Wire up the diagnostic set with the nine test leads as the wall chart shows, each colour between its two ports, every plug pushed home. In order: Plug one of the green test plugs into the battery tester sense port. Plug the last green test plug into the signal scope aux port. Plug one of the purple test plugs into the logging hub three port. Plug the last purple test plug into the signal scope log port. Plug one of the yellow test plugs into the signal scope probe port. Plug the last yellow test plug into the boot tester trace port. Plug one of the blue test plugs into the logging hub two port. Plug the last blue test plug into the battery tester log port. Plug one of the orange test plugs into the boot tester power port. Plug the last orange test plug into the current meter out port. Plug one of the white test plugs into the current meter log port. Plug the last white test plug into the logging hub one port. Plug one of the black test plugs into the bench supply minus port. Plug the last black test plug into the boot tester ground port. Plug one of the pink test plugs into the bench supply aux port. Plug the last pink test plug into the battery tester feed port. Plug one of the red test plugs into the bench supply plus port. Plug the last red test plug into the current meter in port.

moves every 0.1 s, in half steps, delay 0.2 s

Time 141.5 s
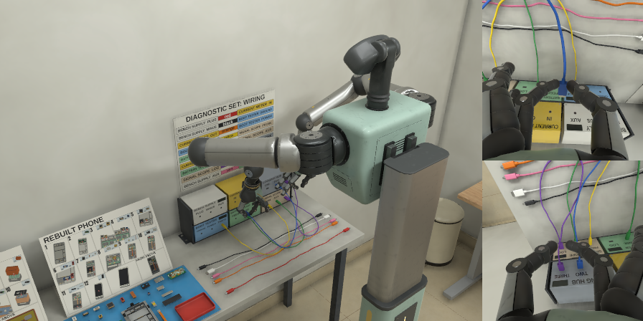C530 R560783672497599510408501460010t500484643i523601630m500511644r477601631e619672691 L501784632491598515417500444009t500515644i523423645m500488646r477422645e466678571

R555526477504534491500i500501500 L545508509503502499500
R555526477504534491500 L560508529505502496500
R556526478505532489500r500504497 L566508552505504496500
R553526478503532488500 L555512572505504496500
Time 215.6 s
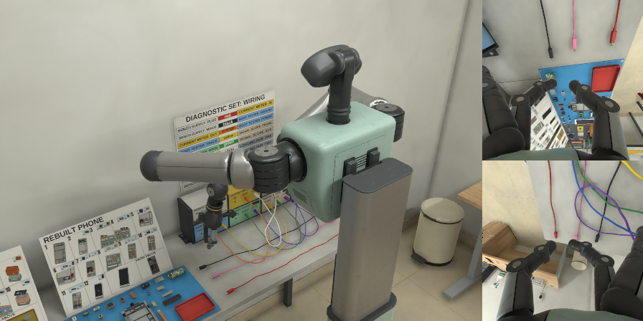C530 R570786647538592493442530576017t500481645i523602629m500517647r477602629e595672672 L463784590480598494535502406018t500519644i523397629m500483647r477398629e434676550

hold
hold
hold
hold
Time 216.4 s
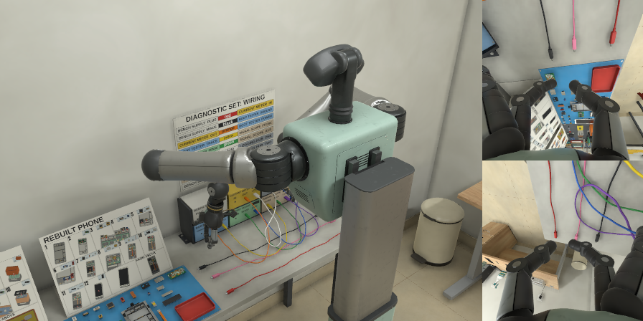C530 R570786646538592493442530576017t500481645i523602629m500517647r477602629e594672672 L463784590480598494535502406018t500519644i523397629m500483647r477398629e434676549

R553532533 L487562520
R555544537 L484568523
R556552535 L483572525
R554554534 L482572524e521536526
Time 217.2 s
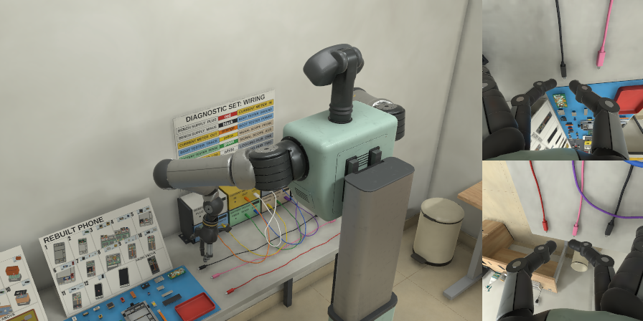C530 R590803660538592492442530576017t500481645i523602629m500517647r477602629e609681673 L457810599480598493535501406018t500519644i523397629m500483647r477398629e440689556

R519516511
R506502502
hold
R499498497500498500500
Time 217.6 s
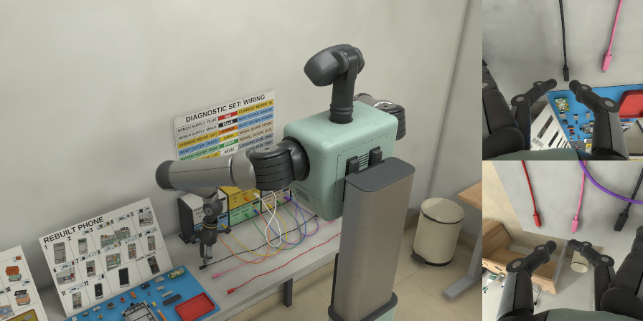C530 R596809664538592493442530576017t500481645i523602629m500517647r477602629e616687672 L456812599480598494535501406018t500519644i523397629m500483647r477398629e441691557

hold
hold
R501498498
hold
R498498499
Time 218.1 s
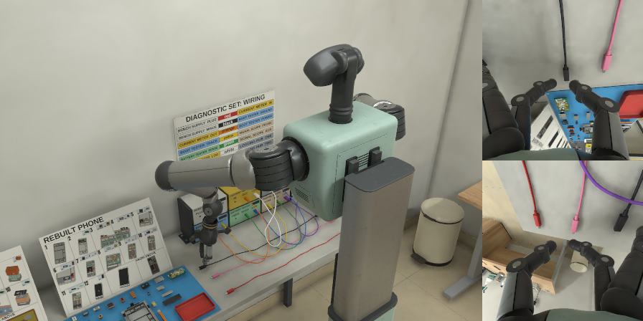C530 R596809664538592493441530575017t500481645i523602629m500517647r477602629e616686672 L456812599480598494535501406018t500519644i523397629m500483647r477398629e441691557

hold
hold
hold
R495514497
R493528496
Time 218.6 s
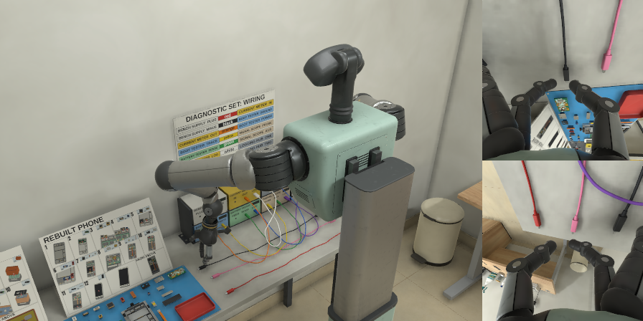C530 R596809664538592493441530575017t500481645i523602629m500517647r477602629e616686672 L456812599480598494535501406018t500519644i523397629m500483647r477398629e441691557

R495532497
R501524496e496526492
R513514477e517524492
R526504462
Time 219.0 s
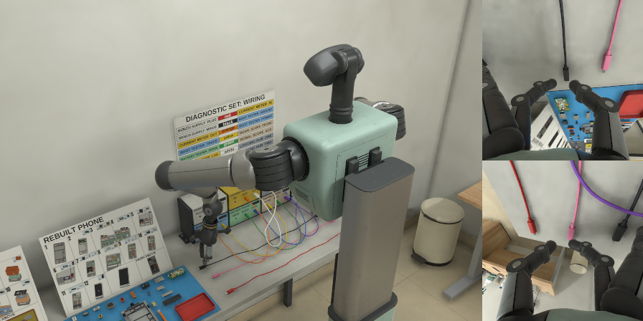C530 R595815664539592493441530575017t500481645i523602629m500517647r477602629e613690671 L456812599480598494535501406018t500519644i523397629m500483647r477398629e441691557

R532498456
R528496458
R517484475
R499472497501500503500
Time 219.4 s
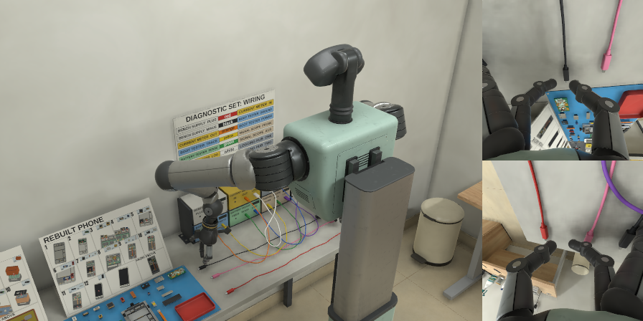C530 R600816656538592493441530575017t500481645i523602629m500517647r477602629e618693670 L456812599480598494535501406018t500519644i523397629m500483647r477398629e441691557

R477472523509500511500
R459482540517498518500
R451488549519498522500
R449492548520498523500e509482504
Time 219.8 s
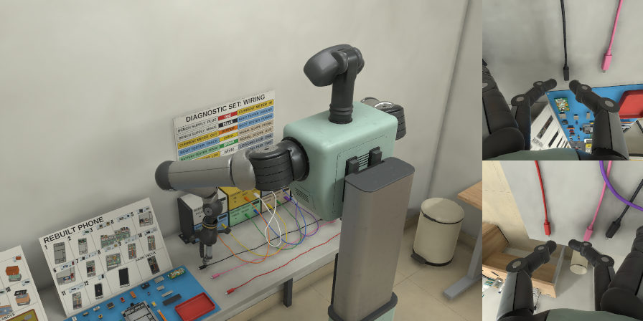C530 R597811658533594498440523576017t500481645i523602629m500517647r477602629e623690670 L456812599480598494535501406018t500519644i523397629m500483647r477398629e441691557

R455494542520496521500
R466496533515498517500
R483498518508500510500
R495498504
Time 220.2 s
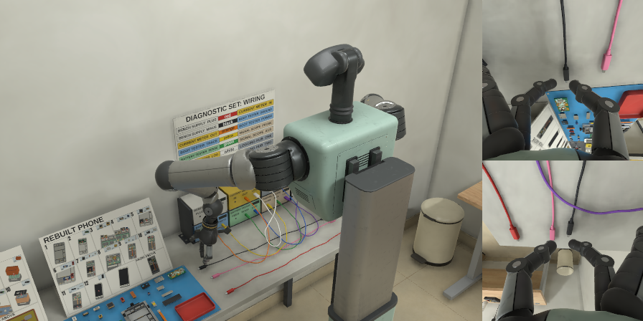C530 R586810669517598513436501577017t500481645i523602629m500517647r477602629e626687671 L456812599480598494535501406018t500519644i523397629m500483647r477398629e441691557

hold
hold
R498512496 L502510497
R493526496 L504520493500502500500
R493534496 L504524493500504500500
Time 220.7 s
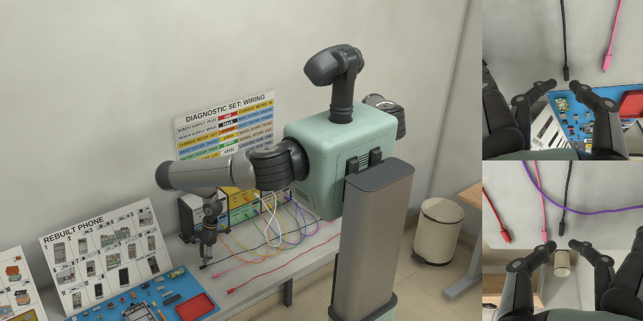C530 R585810670515598514436499577017t500481645i523602629m500517647r477602629e626687670 L456812599480598494535501406018t500519644i523397629m500483647r477398629e441692557

R493532496 L502522497
R496530495 L501520498
R499524497 L502518497
R501518498 L502514497
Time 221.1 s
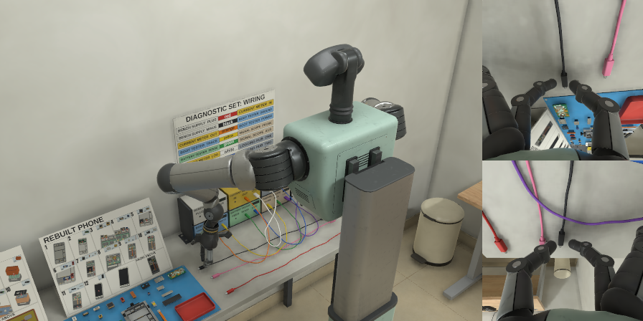C530 R584817670515598514436499577017t500481645i523602629m500517647r477602629e623691670 L457817599480598494533501406018t500519644i523397629m500483647r477398629e442694558

R501512498 L501510498
R501506498
Lt500500501
hold
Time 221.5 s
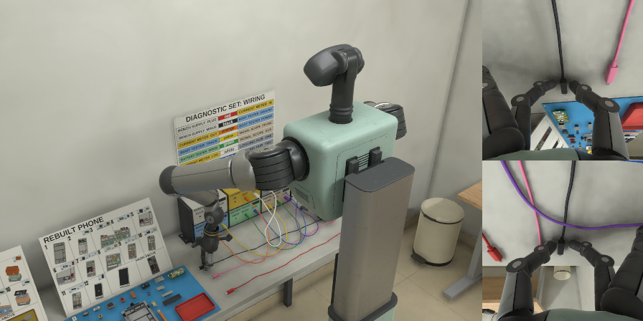C530 R584821669515598514436499577017t500482644i523602629m500517647r477602629e622694669 L457820598480598494533501406018t500519644i523397629m500483647r477398629e443696558

Rt500499501
Rt500500501m500498500 Lt500499501m500502500
Rt500504501m500495500 Lt500496500m500505500
R504504498 Lt500495500
Rt500504500m500495500 L498504499t500495500m500505500
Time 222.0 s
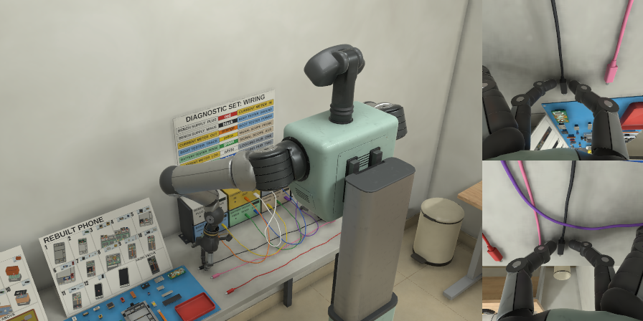C530 R584821669515598514436499577015t500482645i523602629m500515647r477602629e622694669 L457820598480598494533501406016t500518645i523397629m500485647r477398629e443696558

Rt500505500m500495500 Lt500495500m500506500
Rt500505500m500495500 Lt500495500m500506500
Rt500501500m500498500 Lt500499500m500503499
Rt500505498i500499501m500493497r500499501 Lt500496498i500502501m500507496r500502502
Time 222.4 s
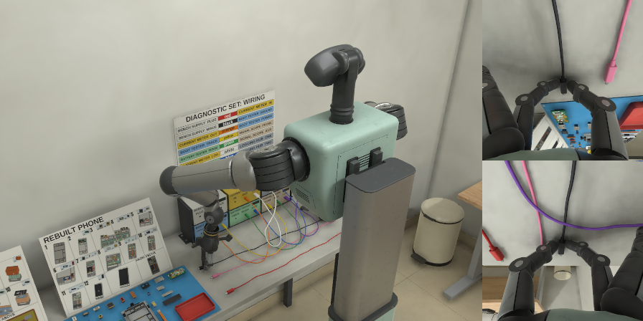C530 R584821669515598513436500577009t500485645i523602629m500511647r477602629e622694669 L457820598480598494533501406009t500515645i523397629m500489647r477398629e443696558

Rt500508497i500495504m500488495r500496504 Lt500493497i500505504m500512494r500506505
R500502500t500510496i500494505m500485493r500494505 L500502500t500492496i500506505m500512494
R498490499i500494505m500486494r500494505 L502490501t500491497i500506505r500506505
R497478498i500494505r500494505e498484506 L503478502i500506505r500506505
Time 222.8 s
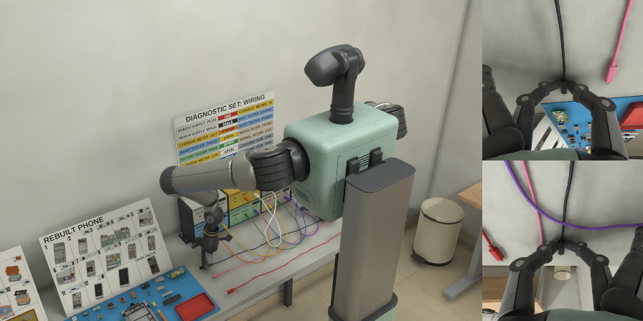C530 R584821669515598513436500577006t500485645i523600631m500510647r477601631e622694669 L457820598480598494533501406007t500515645i523400632m500491646r477401632e443697558

R498468496t500507498i500494505m500490496r500494505 L504468501t500494498i500506505m500507497r500506505
R499468494t500504499i500493505m500494498r500493505 L506468499t500496499i500507505m500504499
R501480496i500494504r500498502 L504480498i500503502m500505498r500501501e498486506
Ri500497502r500501499 Li500499499r500499499
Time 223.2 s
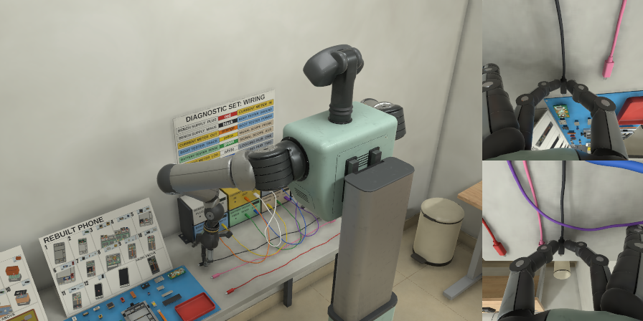C530 R583816669515598514436499577006t500486645i523593637m500510647r477594637e623691670 L457815599480598494533501406007t500514645i523407637m500490646r477407638e442695557

Ri500498501r500501499 Li500499499r500498498
hold
hold
Rr500498501 Li500502501r500495497
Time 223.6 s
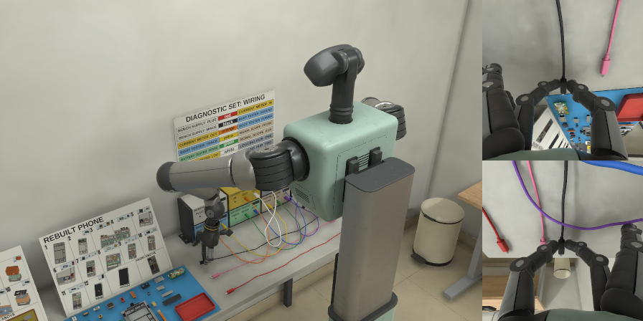C530 R583815669515598514436499577007t500485645i523589640m500510647r477592638e623690670 L458814599480598494533501406007t500514645i523409638m500490647r477410639e442693558

hold
Rr500497501 L501498496
R501498498
hold
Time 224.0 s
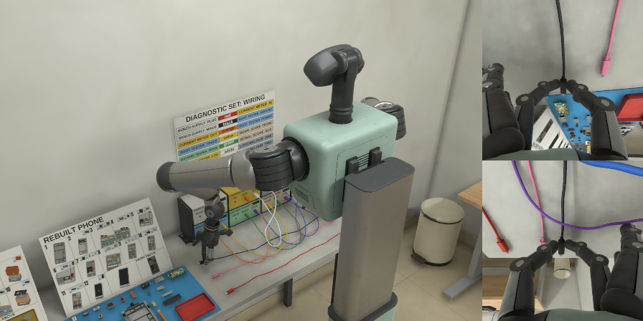C530 R583815669515598514436499577007t500485645i523588640m500510647r477589639e623690670 L458814599480598494533501406007t500514645i523411639m500489647r477407637e442693558

Li500501500r500501500
hold
Rt500506498i500499501m500491496r500499501 Lt500495498i500502501m500508497r500503502
Rt500507498i500496502m500490496r500497502 Lt500494498i500503502r500507504
R499492497500498500500 L501492498i500504503m500509497
R499478494500494500500r500495503 L503478499i500505503r500507504
R508468481500488500500i500496502r500495503 L514468486500504500500i500504502r500506504
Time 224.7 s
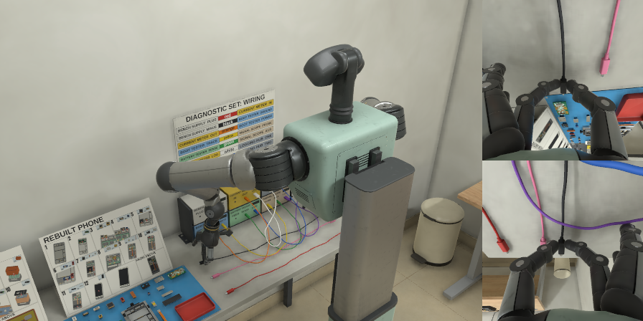C530 R583815669515598514436499577006t500485645i523587641m500510647r477587640e623690670 L458814599480598494533501406007t500514645i523413640m500490647r477409638e441693558

R525466459500478500500 L532468459500510500500
R542468437500470500500 L547472433498516499500
R551474421497466501500e561498488 L555478419499520497500i500501501r500501500e483490467
R552480419497464501500 L558482414499522497500e487494469
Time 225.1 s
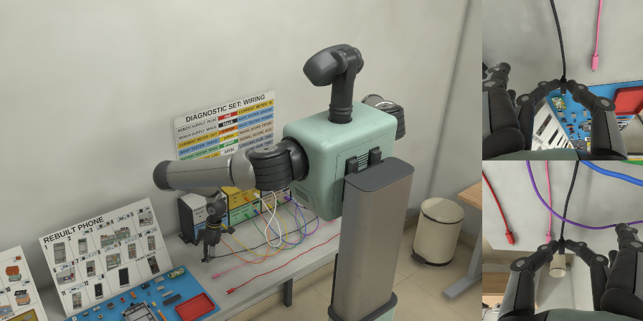C530 R586808663513598515427499568006t500486645i523582643m500510647r477582643e630686670 L462808593480598495528501404007t500514645i523418643m500490647r477417643e438689553

R548482424497464501500e562506479 L558484414499520497500i500502501e490500472
R532480435497464501500e552510480 L557486415498522499500r500502501e494508469
R508480448497464501500 L556486417498524499500i500501500r500502501e495524458
R480480465497464501500 L548486436499528497500e498522463
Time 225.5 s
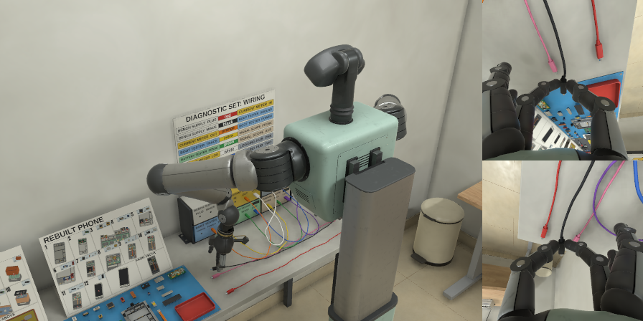C530 R596804648509598516413500549006t500486645i523581643m500510647r477581644e641687667 L473804577481598498515501401007t500514645i523419644m500490647r477418643e436689547

R452480485500464500500 L526490472499534497500
R432480500501464498500 L506496509498536499500
R418478508500464500500 L492498538499536502500m500510496
R413476511500466500500 L482500555499536502500t500492497i500501501m500512495r500501500
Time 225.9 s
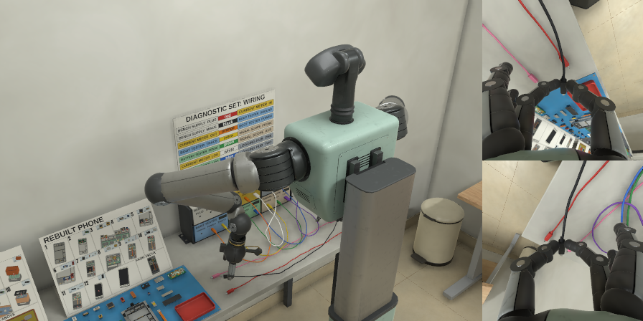C530 R593800640503598517403499523006t500486645i523581643m500510647r477581644e641688667 L483801565482598502493501400007t500514645i523420644m500490647r477420644e435692540

R413476511501466498500 L479500560500536500500t500491496m500513494r500502501
R411474510500464500500e421484514 L479498560502538501500t500492497i500502501m500511495e498480513
R410472509500464500500 L478498562502538501500t500494497m500509496e499480519
R411472510500466500500 L478500565502536501500t500495498m500508497e500480522
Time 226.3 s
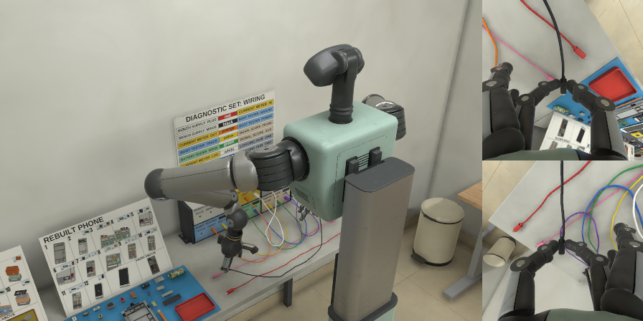C530 R574795643499598518400500496006t500486645i523581643m500510647r477581644e624687671 L480801576483598506465500406006t500514645i523420644m500490647r477421644e435689543

R411474510500466500500i500499501r500499501 L479500563502536501500t500493497m500510495
R408476511500466500500 L478498565502536501500t500495498m500509496
R406476511500468500500r500499500 L477498567502536501500t500494498
R410480512500474500500i500499500r500499500 L474500571502536501500t500493497m500511495
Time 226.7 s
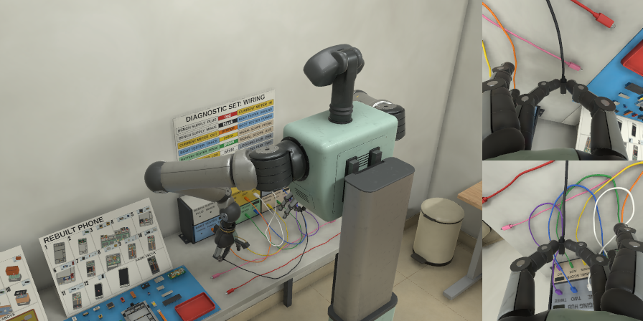C530 R550789646494599516406500466006t500486645i523581644m500510647r477581644e605682672 L474802592485598512437500422006t500514645i523422645m500490647r477422645e436685549

R416484511500478500500 L472500578502538501500t500494498m500509497e508482534
R431488509499484502500 L472502582502534501500t500493497m500511495
R448490506501488503500e461492490 L468506587502528501500t500494498m500509497
R467494502502492501500e473494494 L470512576500520500500
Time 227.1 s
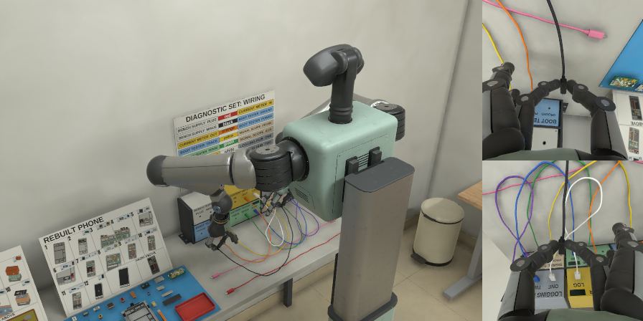C530 R531785648491599514414500448006t500486645i523580644m500510647r477580644e592680670 L468802609488598517418500443006t500514645i523422645m500490647r477422645e438682556

Re483494496 L475518555500512500500m500509496
R500498500 L480524537m500509496
L484526528i500499499r500499499
L487522523502500501500i500498499
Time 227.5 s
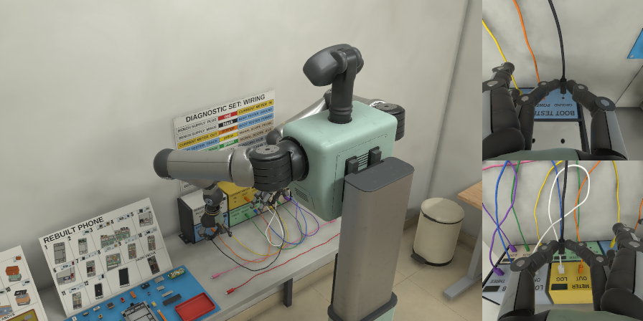C530 R524785649490599514417500444006t500486645i523580644m500510647r477580644e588679669 L461806624491598518411500454006t500514645i523422645m500490647r477422645e442684563

L488518518r500498499
L493512510
hold
hold
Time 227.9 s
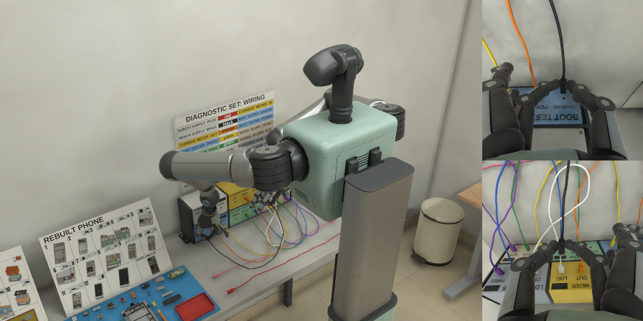C530 R524785649490598514417500444006t500486645i523580644m500510647r477580644e588679670 L458811629491598519411500454006t500514645i523420644m500490647r477420644e444688566

hold
L501498498
hold
R503500499
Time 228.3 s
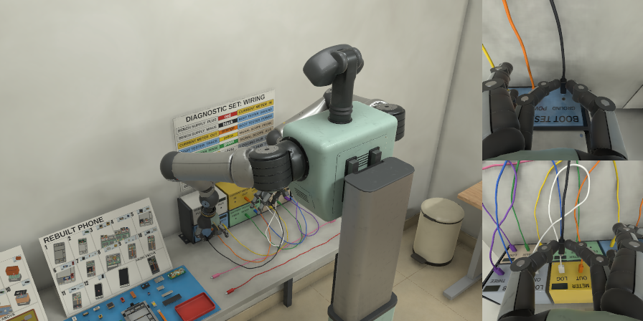C530 R524785649490598514417500444006t500486645i523580644m500510647r477580644e589679670 L458812629490598519411500454006t500514645i523420644m500490647r477420644e444688566

hold
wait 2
L499498502t500491496i500498499m500514494r500499499
L496498507t500486494i500499499m500520490r500499500
L494496508i500501500m500521490r500501500
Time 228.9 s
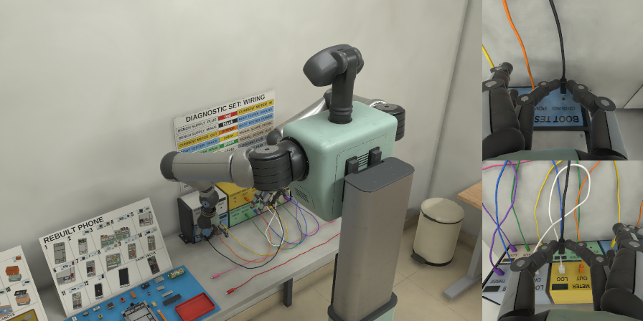C530 R525785649490598514417500444006t500486645i523580644m500510647r477580644e589679670 L458812629490598519411500454006t500514645i523420644m500490647r477420644e444688566

L494496508i500502501r500502501
L494498508r500503501
L497498508i500502501
L498498506
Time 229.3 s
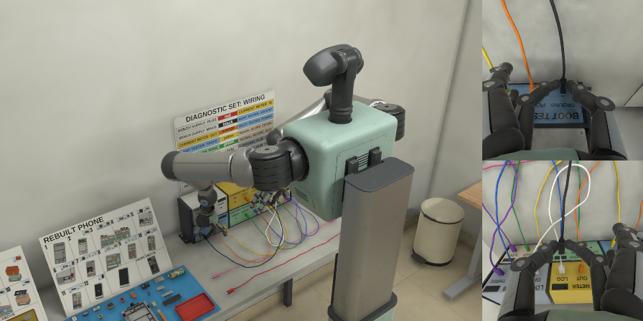C530 R525785649490598514417500444006t500486645i523580644m500510647r477580644e589679670 L456812631490598519411500454005t500513644i523421644m500490646r477421644e445688567

L497498505
Lt500485493m500523488
Lt500482491m500527485
Lt500479489m500531481
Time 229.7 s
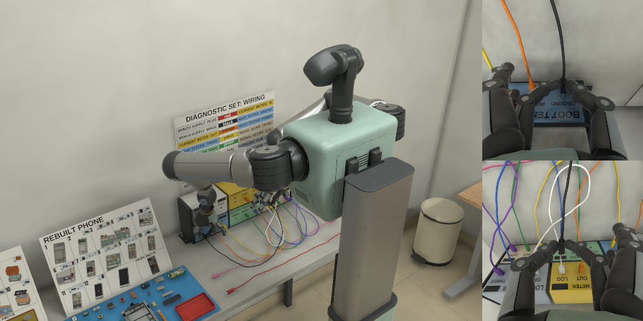C530 R525785649490598514417500444006t500486645i523580644m500510647r477580644e589679670 L456812632491598518411500454005t500513644i523422645m500490646r477422644e446688567

Lt500477488m500535478
Lt500474485m500540472
L498496503t500473484m500541470
L496496507r500501501
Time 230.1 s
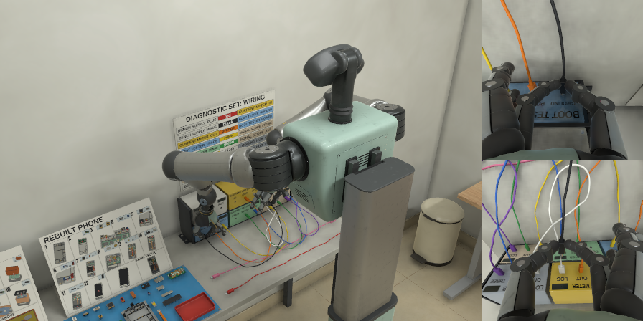C530 R525785649490598514417500444006t500486645i523580644m500510647r477580644e589679670 L456812632491598518411500454004t500512644i523422645m500490646r477422644e446688567

L496496509
L495498511
L492498512
L493496514
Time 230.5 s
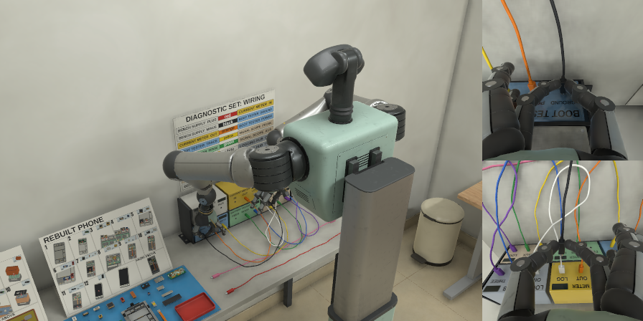C530 R525785649490598514417500444006t500486645i523580644m500510647r477580644e589679670 L455812633491598518411500454004t500512643i523422645m500490646r477422645e446688568

L492496516
L491496518
L491496518
L491498518
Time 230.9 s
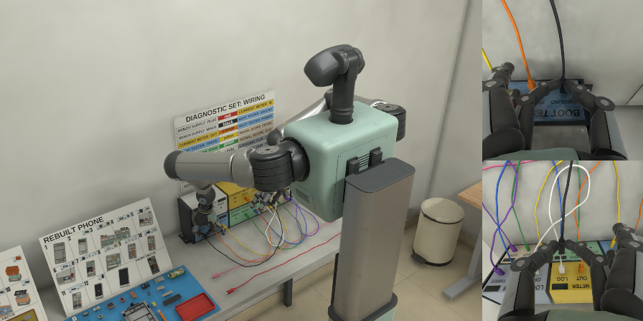C530 R525785649490598515417500444006t500486645i523580644m500510647r477580644e589679669 L455812633491598518411500454004t500512643i523422645m500490646r477423645e447689569

hold
hold
hold
L497496505t500479489m500536477
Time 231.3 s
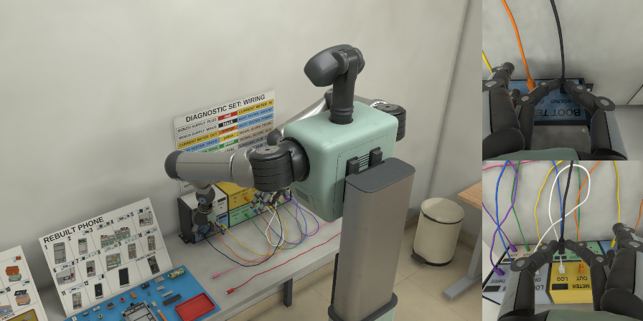C530 R525785649490598514417500444006t500486645i523580644m500510647r477580644e589679669 L455812634491598518411500454004t500511643i523422645m500490646r477423645e447689569

L500496500t500485493m500527485
L501496498t500495498m500510496
Lt500500499m500501500
Lt500501500m500500499
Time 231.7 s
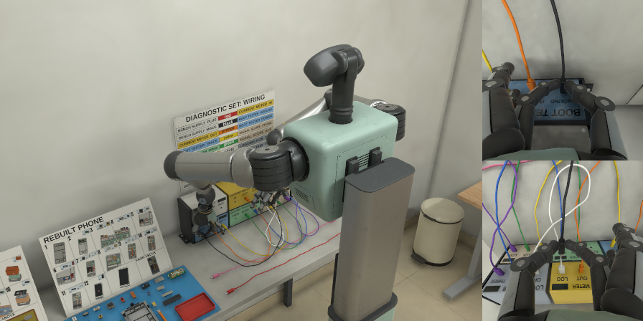C530 R524785649490598514417500444006t500486645i523580644m500510647r477580644e589679670 L455812634491598518411500454005t500512643i523422645m500489647r477423645e446689568

Lm500500499
L500498500
Lt500502500m500498500
Lt500504500m500498500
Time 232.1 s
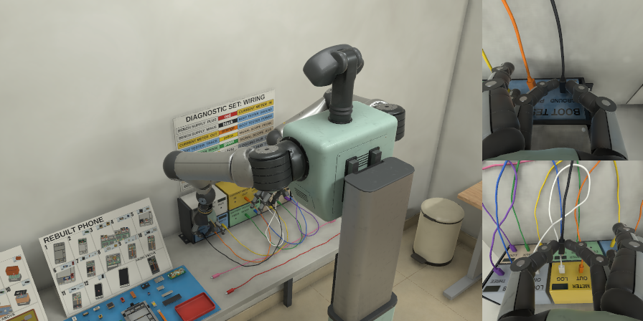C530 R525785649490598514417500444006t500486645i523580644m500510647r477580644e589679670 L455812634490598519411500454009t500514644i523422645m500487647r477423645e446689568

Lm500498500
Li500495498m500498500r500495498
Li500486492m500497500r500486492
Lt500501501i500483491m500498500r500481489
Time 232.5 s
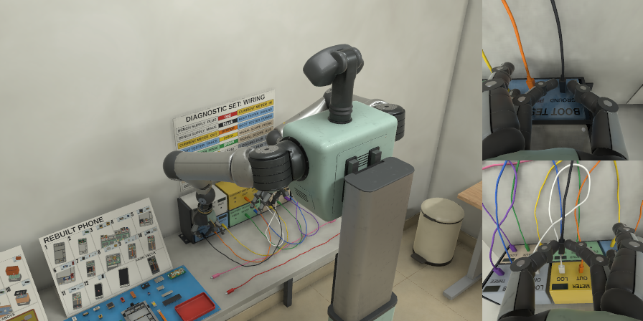C530 R524785649490598514417500444006t500486645i523580644m500510647r477580644e589679670 L454812634490598519411500454014t500517644i523422645m500485647r477422645e446689568

L502496497t500501501i500484490r500483489
L504488493i500489492r500488491e497490498
L509476487i500494495r500494494e492480497
L517462475
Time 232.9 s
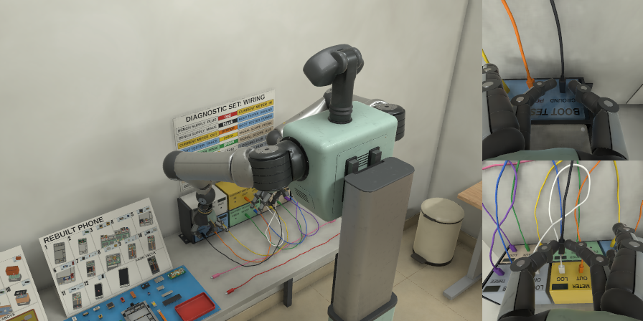C530 R525785649490598514417500444006t500486645i523580644m500510647r477580644e589679670 L455811634491598519411500454017t500518644i523403634m500483647r477403634e446688568

L524452463r500496496
L530446452501498498500i500496496r500496496
R501498496 L529444442499496497500
R489496481499498502500 L515438435498490499500i500497497
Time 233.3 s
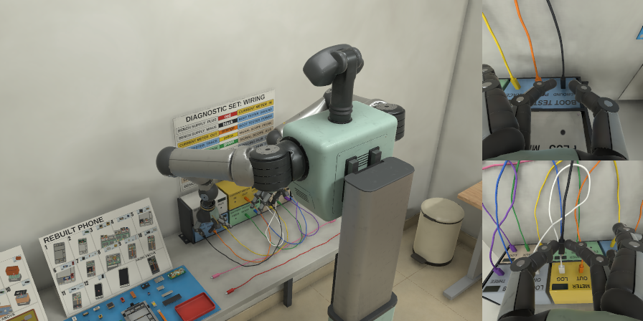C530 R525785649490598514417500444006t500486645i523580644m500510647r477580644e589679670 L459801626491598519412501453018t500518645i523400632m500483647r477403634e440681562

R473494465499496504500 L498436431498484499500e471458447
R454494450498496506500 L483450421498478499500r500496496e474466439
R438494442497496508500 L475466411498472499500e475474430
R425492447496494509500 L470482405497470498500e479488423
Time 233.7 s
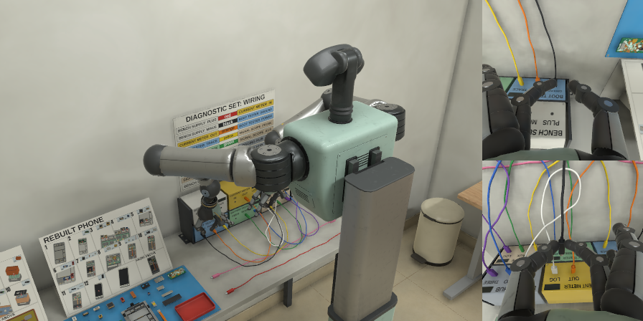C530 R519784643487598513418497443006t500486645i523580644m500510647r477580644e583680668 L459788611489598518417501444018t500518645i523401632m500483647r477403634e433672548

R417490459496494509500 L471492403497470498500i500496496e482496418
R415492472497494508500 L472498405498470499500e489512408
R411492479498494511500 L471496406497470501500r500496497e492514403
R411492479498494511500 L472494412497472501500
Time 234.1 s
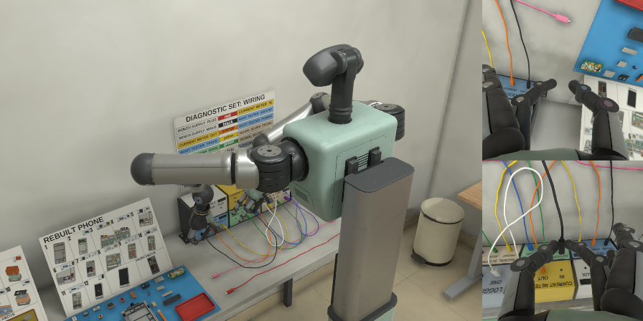C530 R500783633481598510421491439006t500486645i523580644m500510647r477580644e571681661 L452786590487598514433501426018t500518645i523400632m500483647r477403634e429672529

R411492481497496508500t500507497m500489495 L479490423498478499500
R416498489498496506500 L483488438498484499500r500496496
R422504498m500490496 L487488455498488499500
R445516511499498504500m500489495 L496492478r500496497
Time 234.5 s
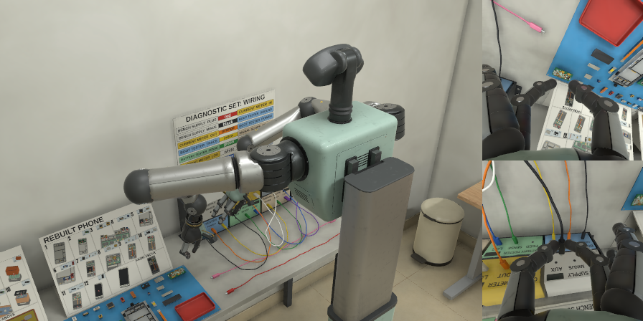C530 R482782630476597508424486437006t500486645i523580644m500510647r477580644e562682655 L447785575486598510445501416018t500518645i523400632m500483647r477401632e429672514

R467522521t500508497i500499501m500487495r500499500 L502496494
R481524525t500510496m500485493r500499501 L504498501499500502500
R486524524t500508497i500498501m500487495r500498501 Lr500499499
R491520518t500506498m500490496r500499501
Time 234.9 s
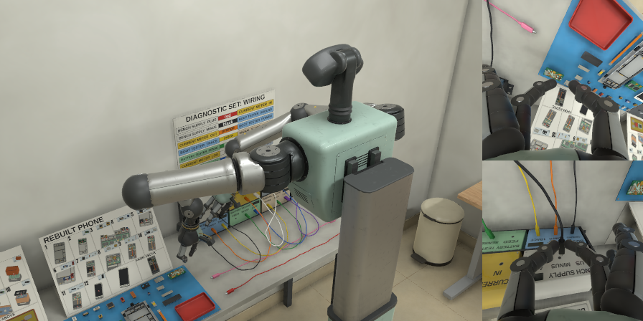C530 R470787634474596507425484436006t500486645i523580644m500510647r477579644e554686647 L445784570485598509449500414018t500518645i523400632m500483647r477398629e430671507

R494512513i500500499r500500499
R498504506r500501499
Ri500502499
hold
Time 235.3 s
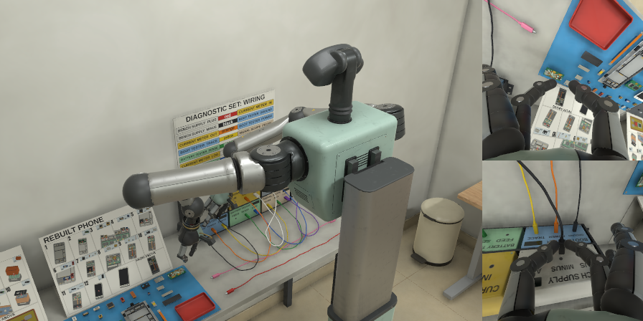C530 R468790637474596507425484436006t500486645i523578645m500510647r477578645e553687645 L446784570485598509449500414018t500518645i523400632m500483647r477398629e430671507

hold
R503498499
hold
L502498501
